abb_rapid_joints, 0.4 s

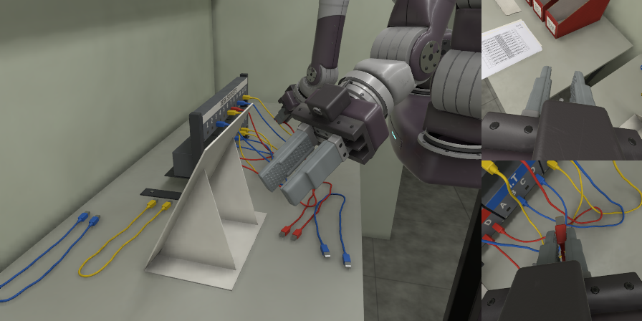R joints -18 25 28 122 66 -42 -7, 434 -211 195, 51 -48 -71, -68 -73 1, 14. L joints 55 0 18 135 -9 -32 4, 320 526 364, 55 64 -53, 76 -65 -1, 29. Torso joints 788. Base. Camera 265 902 563, 24 -88 -41, -97 -26 -1
T_ROB_R: MoveAbsJ [-18.0,25.3,28.3,121.6,66.1,-42.3,-6.7], vmax, fine, tool0;
T_ROB_R: g_MoveTo 13.6;
T_ROB_L: MoveAbsJ [54.8,0.3,18.2,135.0,-8.6,-31.6,4.0], vmax, fine, tool0;
T_ROB_L: g_MoveTo 28.7;
Set_torso [788.4];
Set_base [0.0,0.0,0.0];

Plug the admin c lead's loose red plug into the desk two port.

T_ROB_R: MoveAbsJ [-21.6,20.1,24.5,121.4,53.4,-35.0,-16.1], vmax, fine, tool0;
T_ROB_R: g_MoveTo 0.4;
T_ROB_L: MoveAbsJ [54.9,0.3,18.2,135.0,-8.7,-31.6,4.0], vmax, fine, tool0;
